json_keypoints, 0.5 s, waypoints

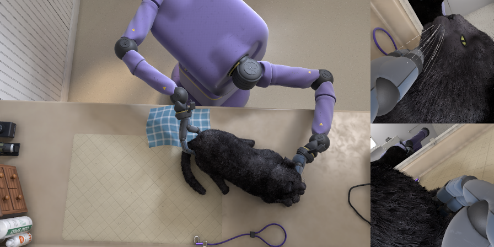R 478 330 64, -18 93 -32, 98 16 -8, 56, tips -1 6 102, 26 78 106, 7 78 106. L 357 601 138, 77 -60 19, -63 -71 31, 25, tips 47 -89 63, 26 -130 85, 7 -130 85. Camera 640 425 1199, -15 -17 -97, -73 68 0
{"right": {"points": [499.1, 218.3, 102.2, 440.2, 323.8, 66.8, 515.0, 336.1, 60.8], "thumb": [-0.8, 6.5, 102.4], "index": [26.3, 78.1, 106.4], "middle": [7.2, 78.1, 106.4]}, "left": {"points": [263.7, 673.1, 115.0, 342.5, 584.7, 144.7, 370.8, 616.8, 130.9], "thumb": [47.3, -89.4, 62.6], "index": [26.3, -130.0, 84.5], "middle": [7.2, -130.0, 84.5]}}

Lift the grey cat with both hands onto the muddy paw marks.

{"right": {"points": [497.2, 211.6, 108.5, 432.7, 316.3, 74.9, 517.1, 330.8, 68.0], "thumb": [13.4, -1.4, 105.6], "index": [26.3, 82.1, 106.4], "middle": [7.2, 82.6, 106.4]}, "left": {"points": [264.6, 680.2, 111.3, 340.9, 590.2, 142.3, 369.2, 619.4, 126.9], "thumb": [53.5, -86.2, 63.5], "index": [26.3, -131.5, 82.4], "middle": [7.2, -120.6, 93.8]}}
